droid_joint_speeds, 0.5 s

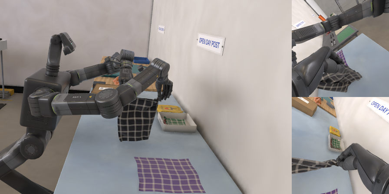R joints 109 26 -70 67 107 -74 -21, 602 -59 294, 5 14 -99, 42 90 14, 0, tips 12 42 124, 22 51 126, 4 49 125, -13 47 122, -27 49 110. L joints 113 25 -73 98 117 -67 -12, 404 -58 294, 0 -13 -99, 0 99 -13, 0, tips 15 -41 125, 21 -52 126, 4 -49 126, -13 -47 121, -28 -49 109. Torso joints 203. Base. Camera 358 -1380 674, 12 95 -28, 99 -10 10

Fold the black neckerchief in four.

[0.09, 0.07, -0.17, 0.23, -0.18, 0.23, 0.77, 1.00, 0.000, 0.000, 0.000, 0.000, 0.000, 0.000, 0.000, 0.000, 0.000, 0.000, 0.000, 0.000, 0.000, 0.000, 0.000, -0.05, 0.09, 0.05, 0.04, 0.03, 0.00, -0.06, 1.00, 0.000, 0.000, 0.000, 0.000, 0.000, 0.000, 0.000, 0.000, 0.000, 0.000, 0.000, 0.000, 0.000, 0.000, 0.000, -0.003, 0.000, 0.000, 0.000]
